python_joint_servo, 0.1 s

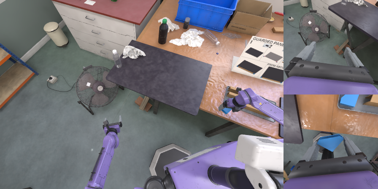R joints 88 111 96 140 56 113 20, 298 -390 945, 0 -1 -100, -46 -89 1, 81. L joints 79 98 79 126 27 28 46, 518 377 905, 82 -13 -56, -16 -99 0, 94. Torso joints 717. Base. Camera 192 238 1823, 43 -12 -90, -33 -94 -4
right.servo_j([1.537, 1.938, 1.678, 2.452, 0.981, 1.975, 0.342])
right.gripper.move(0.081)
left.servo_j([1.387, 1.709, 1.386, 2.199, 0.464, 0.491, 0.811])
left.gripper.move(0.094)
torso.move(0.717)
base.move(0.000, 0.000, 0.000)

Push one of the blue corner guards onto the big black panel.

right.servo_j([1.538, 1.670, 1.613, 2.479, 0.966, 1.918, 0.447])
right.gripper.move(0.071)
left.servo_j([1.387, 1.708, 1.386, 2.197, 0.465, 0.490, 0.811])
